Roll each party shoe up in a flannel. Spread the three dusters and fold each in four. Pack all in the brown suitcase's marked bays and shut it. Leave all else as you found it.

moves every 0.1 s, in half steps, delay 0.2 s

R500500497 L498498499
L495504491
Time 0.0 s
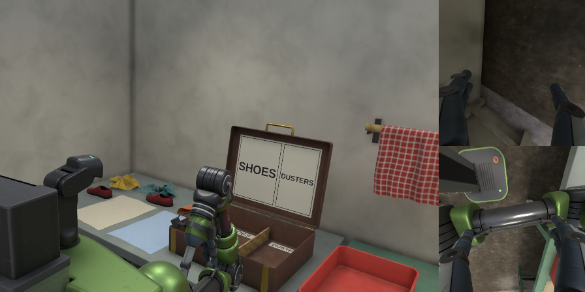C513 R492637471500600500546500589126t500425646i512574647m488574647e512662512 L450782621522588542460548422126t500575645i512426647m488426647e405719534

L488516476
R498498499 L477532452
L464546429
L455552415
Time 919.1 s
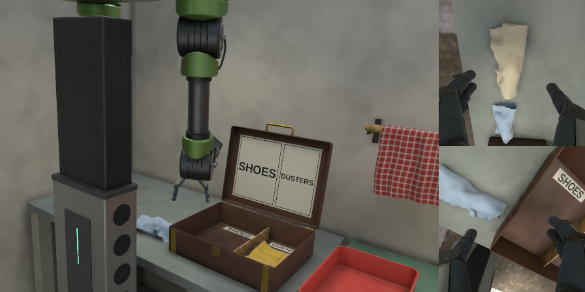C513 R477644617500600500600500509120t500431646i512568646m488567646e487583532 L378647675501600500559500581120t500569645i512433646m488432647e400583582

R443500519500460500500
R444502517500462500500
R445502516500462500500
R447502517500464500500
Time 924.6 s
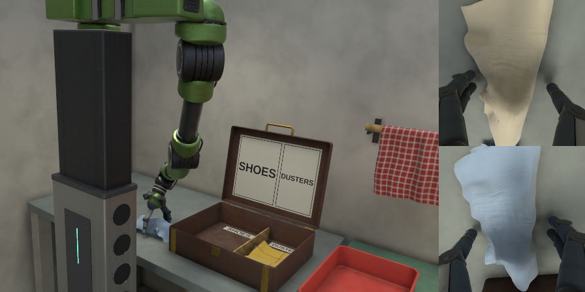C513 R442682629500600500559500581120t500431646i512568646m488567646e473586569 L379682674500600500559500581120t500569645i512433646m488432647e399599584

R500474497t500511499i500487500m500488500 L501474496t500488500i500512500m500511500
R501476496t500509499i500495500m500495500 L501474496t500495500i500505500m500504500
R501480496t500504499i500496500m500496500 L498478499t500496500i500504500m500504500
R501484498t500501500 L501484498m500501500
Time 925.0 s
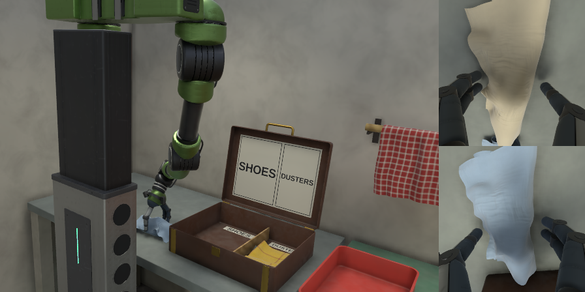C513 R442679629500600500559500581097t500442646i512556646m488556647e474587568 L379679674500600500559500581097t500557645i512444646m488443647e399599583

R500488500t500505501i500493501m500493501 L501488498t500493501i500505501m500505501
Rt500501500i500499500m500499500 Lt500499500i500501500m500501500
R500496497t500501500 Lm500502500
hold
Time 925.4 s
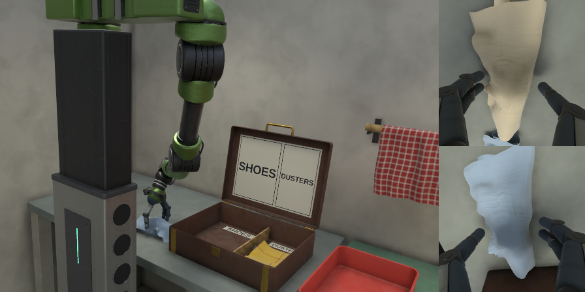C513 R442677629500600500559500581089t500446646i512552647m488552647e474588566 L379677674500600500559500581089t500552646i512447647m488446647e400599582

L500498497
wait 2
R501502498t500505500i500495500m500495500 L500502497t500495500i500505500m500504500
R501504498 L501504498
R501508498t500505500i500494500m500495500 L501506498t500495500i500505500
R500510497t500505500i500494500m500495500 L501508498t500495500i500505500m500504500
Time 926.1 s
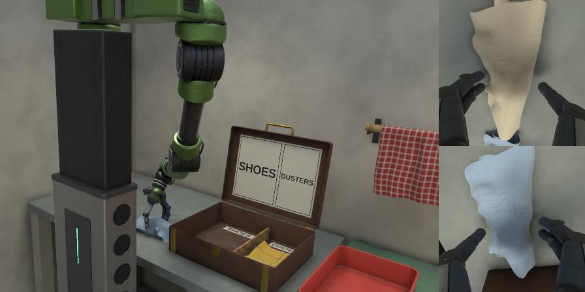C513 R442677629500600500559500581089t500447645i512552646m488553647e474588566 L379677674500600500559500581089t500553645i512447646m488447647e400599582

R500512497t500505500i500494500m500495500 L500510497t500495500i500505500m500504500
R500512497t500505500i500495500m500495500 L500512497t500495500i500505500m500504500
R500512497t500505500i500495500m500495500 L500512497t500495500i500505500m500504500
R500512497t500505500i500495500m500495500 L500512497t500495500i500505500m500504500
